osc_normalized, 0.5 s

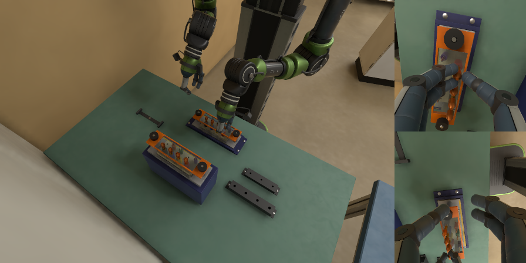R 358 -99 155, 0 0 -100, -100 3 0, 30, tips 0 -24 146, 12 23 146, -12 23 147. L 417 89 98, -1 1 -100, 100 6 -1, 4, tips 0 11 146, 12 -11 147, -12 -10 147. Base. Camera 825 255 763, -43 -31 -85, -56 83 -2

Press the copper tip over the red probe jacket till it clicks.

[-0.002, -0.139, 0.032, -0.007, -0.003, -0.096, 0.52, 0.000, 0.000, 0.000, 0.000, 0.000, 0.000, 0.000, 0.000, 0.000, 0.003, -0.001, 0.031, 0.000, 0.000, 0.000, 0.67, 0.000, 0.046, 0.000, 0.000, -0.037, -0.006, 0.000, -0.040, 0.000, 0.000, 0.000, 0.000]
